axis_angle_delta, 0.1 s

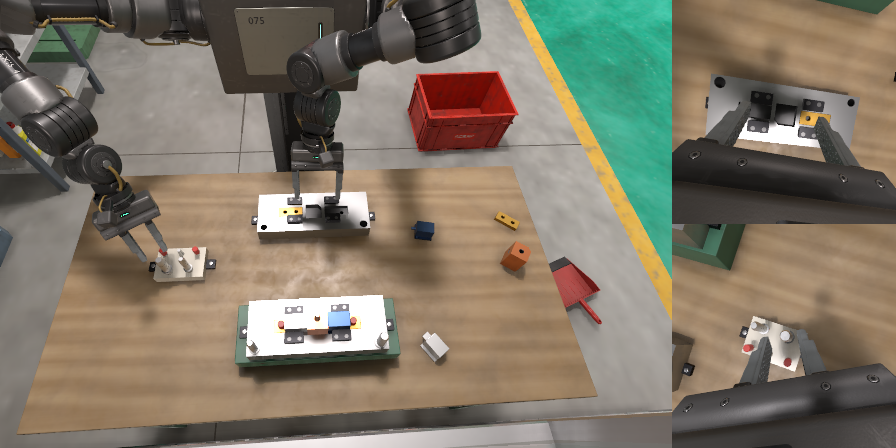R 561 -308 111, 44 25 -87, 49 -87 0, 34. L 439 54 126, 37 -3 -93, -8 -100 0, 84. Camera 926 38 836, -49 7 -87, 7 100 3

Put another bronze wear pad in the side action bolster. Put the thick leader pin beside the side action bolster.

right position: 0.1 0.0 0.0; rotation: -0.87 0.50 -0.05 0.1
left position: 2.0 5.3 1.1; rotation: -0.06 -0.15 -0.99 4.1
